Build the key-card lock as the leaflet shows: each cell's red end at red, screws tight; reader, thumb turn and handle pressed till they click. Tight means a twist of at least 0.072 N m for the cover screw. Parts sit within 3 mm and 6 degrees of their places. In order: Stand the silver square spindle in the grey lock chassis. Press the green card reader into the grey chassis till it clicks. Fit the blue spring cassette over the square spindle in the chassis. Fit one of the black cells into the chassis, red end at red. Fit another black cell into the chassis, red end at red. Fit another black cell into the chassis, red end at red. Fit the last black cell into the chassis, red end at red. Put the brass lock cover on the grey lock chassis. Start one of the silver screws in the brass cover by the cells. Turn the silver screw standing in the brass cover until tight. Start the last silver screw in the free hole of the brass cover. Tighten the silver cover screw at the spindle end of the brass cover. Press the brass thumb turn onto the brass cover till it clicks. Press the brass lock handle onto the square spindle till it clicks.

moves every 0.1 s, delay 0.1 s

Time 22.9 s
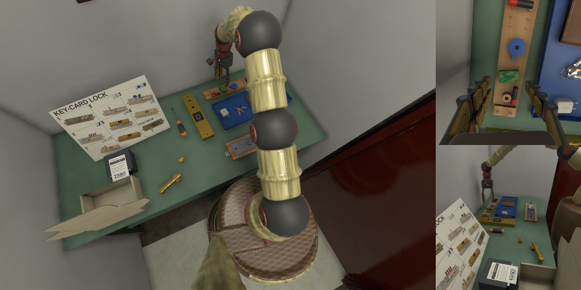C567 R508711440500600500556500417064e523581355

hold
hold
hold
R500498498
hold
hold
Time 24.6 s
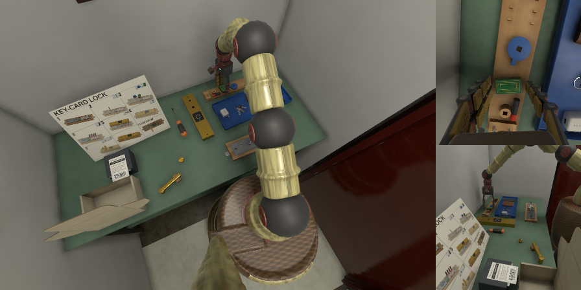C567 R509725440500600499556500417064e522589359

hold
R499500499
hold
hold
R500499499500499500460
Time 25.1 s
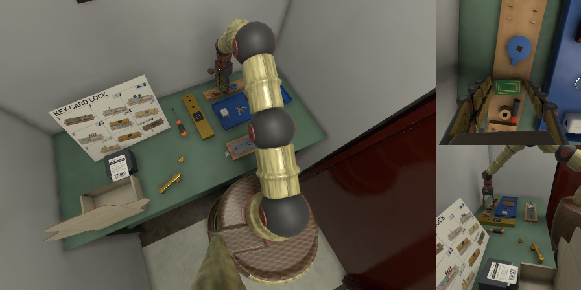C567 R509726440500600500556500417064e522590359

R500499499500499500460
R499499499500500500460
hold
R499498499501500500460
R500498499501500500460
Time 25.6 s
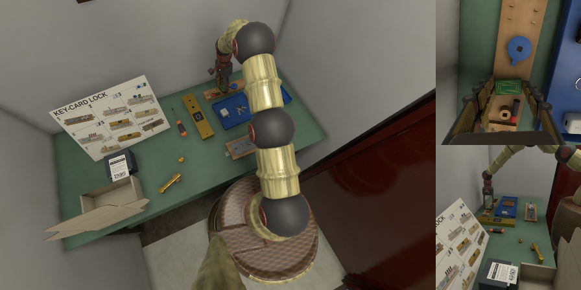C567 R509726440500600500557500418049e522590359

R500499499500500500490
R499499498500500500490
R499499499500500500490
R499494499
R499489499
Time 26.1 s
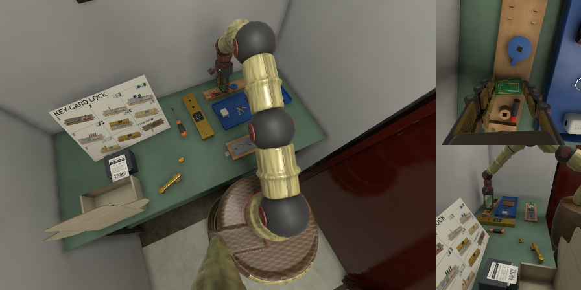C567 R509726440500600500557500418049e522589359

R499475499
R499464498
R499462499
R499472498
R499486499
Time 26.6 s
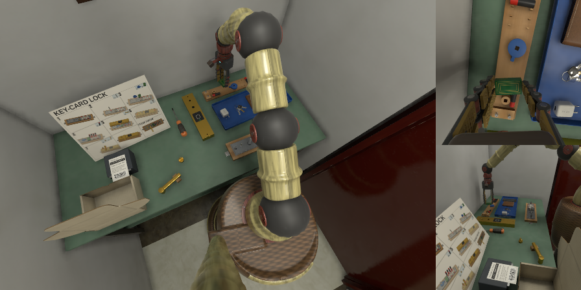C567 R509713440500600501557501418049e523581355

hold
hold
hold
R500493498
R500486496501501500500
